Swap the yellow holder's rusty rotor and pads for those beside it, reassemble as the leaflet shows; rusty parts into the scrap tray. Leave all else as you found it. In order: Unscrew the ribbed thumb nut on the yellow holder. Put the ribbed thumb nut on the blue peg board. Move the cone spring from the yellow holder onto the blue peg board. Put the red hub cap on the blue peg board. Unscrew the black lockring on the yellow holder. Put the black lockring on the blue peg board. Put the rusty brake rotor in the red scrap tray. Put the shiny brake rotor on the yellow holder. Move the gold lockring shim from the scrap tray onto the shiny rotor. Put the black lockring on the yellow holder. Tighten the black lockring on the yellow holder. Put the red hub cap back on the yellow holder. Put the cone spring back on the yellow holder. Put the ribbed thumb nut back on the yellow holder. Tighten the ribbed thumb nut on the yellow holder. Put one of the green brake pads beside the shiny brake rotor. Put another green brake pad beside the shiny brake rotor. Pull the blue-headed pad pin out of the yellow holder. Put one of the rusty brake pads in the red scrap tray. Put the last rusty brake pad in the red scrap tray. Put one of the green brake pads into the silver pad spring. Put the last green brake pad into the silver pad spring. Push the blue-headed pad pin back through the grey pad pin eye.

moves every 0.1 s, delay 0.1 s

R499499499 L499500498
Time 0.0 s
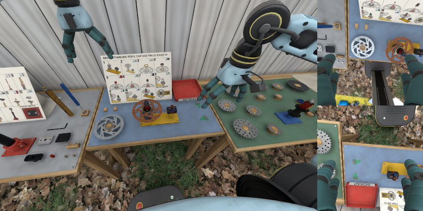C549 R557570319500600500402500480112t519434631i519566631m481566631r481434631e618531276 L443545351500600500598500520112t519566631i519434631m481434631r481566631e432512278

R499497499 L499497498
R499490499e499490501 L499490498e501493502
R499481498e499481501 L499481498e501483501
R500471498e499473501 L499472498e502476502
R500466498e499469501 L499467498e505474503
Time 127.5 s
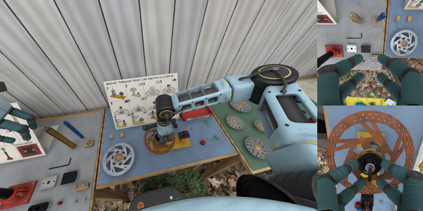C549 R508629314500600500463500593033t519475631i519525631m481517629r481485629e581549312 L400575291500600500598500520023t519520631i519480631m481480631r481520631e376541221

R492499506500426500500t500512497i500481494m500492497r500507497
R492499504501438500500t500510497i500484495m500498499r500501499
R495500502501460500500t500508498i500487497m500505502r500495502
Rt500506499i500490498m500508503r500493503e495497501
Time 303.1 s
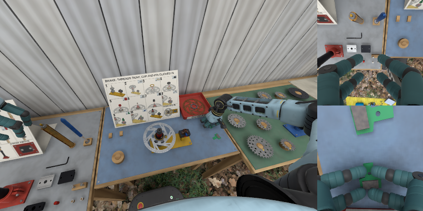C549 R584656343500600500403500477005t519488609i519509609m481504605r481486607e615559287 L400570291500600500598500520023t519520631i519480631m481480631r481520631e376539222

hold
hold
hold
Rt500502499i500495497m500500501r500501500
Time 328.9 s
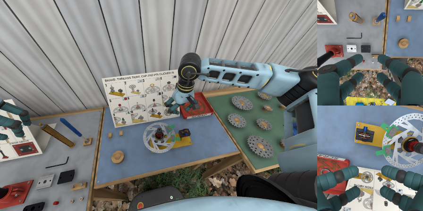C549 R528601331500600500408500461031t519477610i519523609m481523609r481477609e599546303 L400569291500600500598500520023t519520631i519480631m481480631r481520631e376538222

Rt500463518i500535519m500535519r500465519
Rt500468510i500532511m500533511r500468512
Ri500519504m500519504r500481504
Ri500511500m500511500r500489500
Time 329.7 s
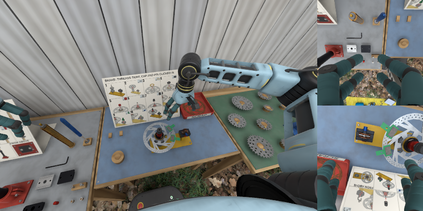C549 R528601331500600500408500461112t519434631i519566631m481566631r481434631e599546303 L400569291500600500598500520023t519520631i519480631m481480631r481520631e376538222

Rt500511500i500489500m500488500r500511500
Rt500510499i500490499m500490499r500510499
Rt500511500i500489500m500489500r500511500
Rt500511500i500489500m500489500r500511500
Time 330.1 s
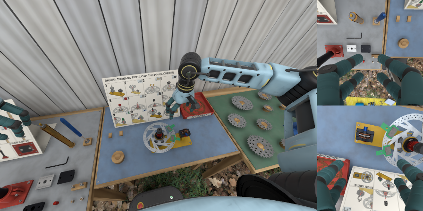C549 R528600331500600500408500461086t519450631i519551631m481551631r481449631e599546303 L400569291500600500598500520023t519520631i519480631m481480631r481520631e376538222

Rt500512500i500488500m500488500r500511500
Rt500511500i500489500m500489500r500511500
Rt500511500i500488500m500489500r500511500
Rt500512500i500488500m500488500r500511500
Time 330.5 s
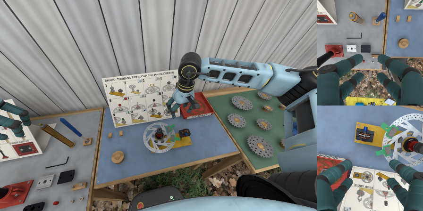C549 R528600331500600500408500461059t519464631i519538631m481538631r481461631e599546303 L400569291500600500598500520023t519520631i519480631m481480631r481520631e376538222

R501497499t500512500i500488500m500488500r500512500e499496500 L501497499e500496501
R501491499t500512500i500488500m500488500r500512500e499490500 L501491499e500491501
R501485499t500506500i500489500m500489500r500512500e499485500 L501485499e500484501
R501483499t500505500i500494500m500494500r500506500e499483501 L501483499e500482501
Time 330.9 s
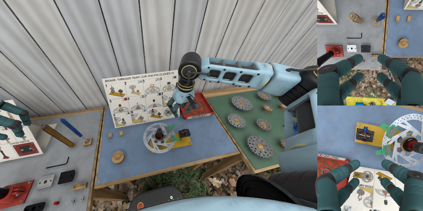C549 R528600331500600500408500461032t519478631i519525631m481525631r481474632e599546303 L400569291500600500598500520023t519520631i519480631m481480631r481520631e376539222

R501487499t500501499r500503499e499487501 L501487499e500486500
Rt500508498i500491497m500491497r500509497
Rt500501500i500498500m500498500r500502500
Ri500499500
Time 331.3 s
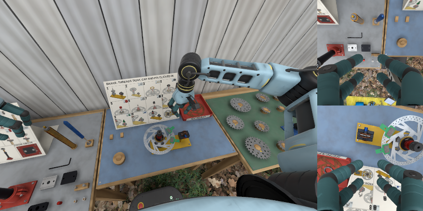C549 R528600331500600500408500461019t519483630i519518630m481518631r481482630e599546303 L400570291500600500598500520023t519520631i519480631m481480631r481520631e376539222

Rr500498501
hold
Rm500501500
B500498499
B498489494
B495474487
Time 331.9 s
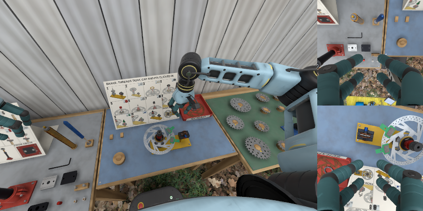C549 R528600331500600500408500461021t519481631i519519631m481519631r481481631e599546303 L400570291500600500598500520023t519520631i519480631m481480631r481520631e376538222

L506497499 B492459480
B490450475
B489448474
B490452476
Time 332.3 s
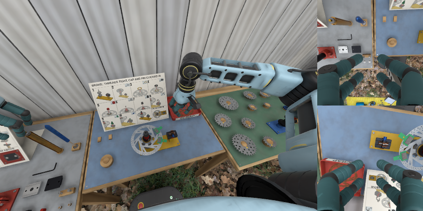C549 R529600331500600500408500461021t519481631i519519631m481519631r481481631e601546302 L402570291500600500598500520023t519520631i519480631m481480631r481520631e377538222

B492462481
B495476488
hold
hold
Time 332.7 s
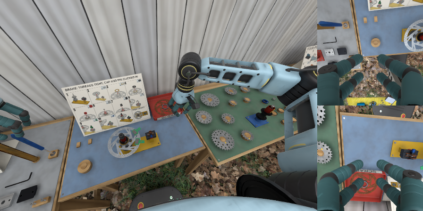C549 R527600331499600500408499461021t519481631i519519631m481519631r481481631e597546303 L400569290499600500598501520023t519520631i519480631m481480631r481520631e374539222

hold
hold
hold
hold
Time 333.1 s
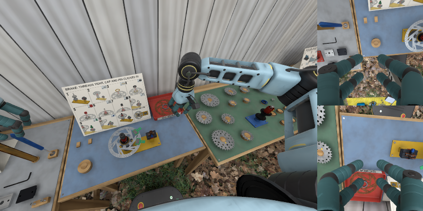C549 R528600331500600500408500461021t519481631i519519631m481519631r481481631e600546303 L401570291500600500598500520023t519520631i519480631m481480631r481520631e377538222

hold
hold
hold
hold
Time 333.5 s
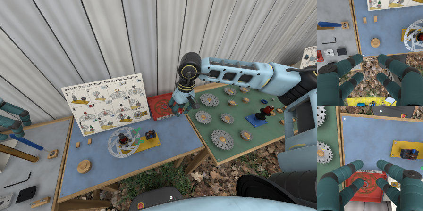C549 R528600331500600500408500461021t519481631i519519631m481519631r481481631e599546303 L400570291500600500598500520023t519520631i519480631m481480631r481520631e376538222

hold
L524511504500499500500
L547523509
L566533513500498500500
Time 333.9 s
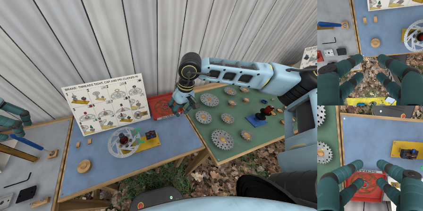C549 R528600331500600500408500461021t519481631i519519631m481519631r481481631e599546303 L402570291500600500598500520023t519520631i519480631m481480631r481520631e376538222

L574536514500498500500e511470538
L576537514501497499500e517467546
L576537513501497499500e522468552
L576538513e529472559
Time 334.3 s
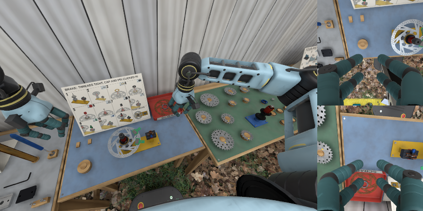C549 R528600331500600500408500461021t519481631i519519631m481519631r481481631e599546303 L423581296498600499597502523023t519520631i519480631m481480631r481520631e379529234

L576538513501498498500e536477563
L576538514501498498500e542483566
L576538514501497498500e549490566
L577538514e554497565
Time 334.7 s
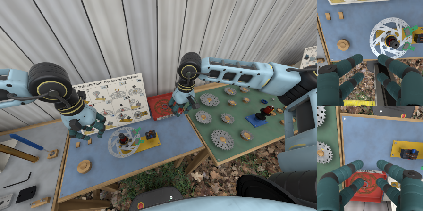C549 R528600331500600500408500461021t519481631i519519631m481519631r481481631e599546303 L447593300498600499597502525023t519520631i519480631m481480631r481520631e390520253

L577539514501497498500e559504561
L577538514e563510556
L576538513501497498500e566517550
L574539513e567523543
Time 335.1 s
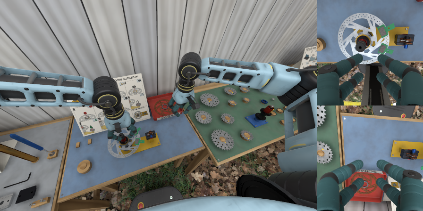C549 R528600331500600500408500461021t519481631i519519631m481519631r481481631e599546302 L470606305498600499596502528023t519520631i519480631m481480631r481520631e409520274

L569542512502498498500
L551546508
L530547504
L513535501
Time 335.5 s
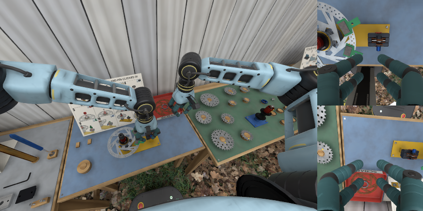C549 R528600331500600500408500461021t519481631i519519631m481519631r481481631e598545302 L492619309499600499595502530023t519520631i519480631m481480631r481520631e429528286

L504520499
hold
hold
hold
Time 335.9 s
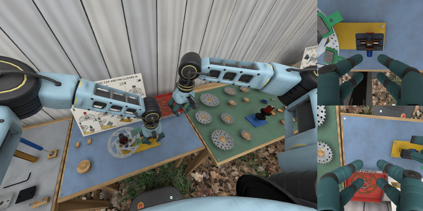C549 R528600331500600500408500461021t519481631i519519631m481519631r481481631e599545302 L495628310500600500595500531023t519520631i519480631m481480631r481520631e434533288

hold
hold
hold
L497500499
hold
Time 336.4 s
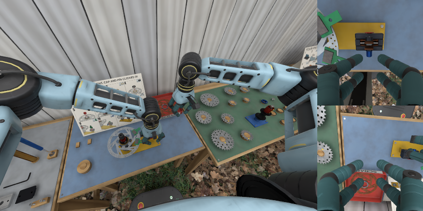C549 R528600331500600500408500461021t519481631i519519631m481519631r481481631e599546302 L496628310500600500595500530023t519520631i519480631m481480631r481520631e434533288

hold
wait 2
L499503499
L499506499
L499509499
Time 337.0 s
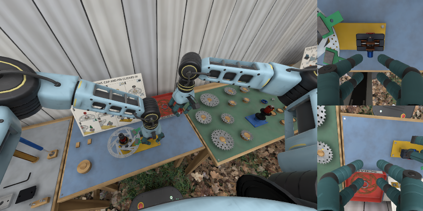C549 R528600331500600500408500461021t519481631i519519631m481519631r481481631e599546302 L495628310500600500595500530023t519520631i519480631m481480631r481520631e433533288

L499509499
L499507499
L499505499
hold
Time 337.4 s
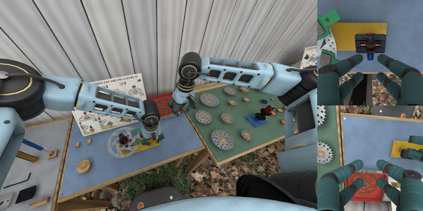C549 R528600331500600500408500461021t519481631i519519631m481519631r481481631e599546302 L495631310500600500595500530023t519520631i519480631m481480631r481520631e434534289

hold
hold
L500500499
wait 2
Lt500494500i500506500m500506500r500494500
hold
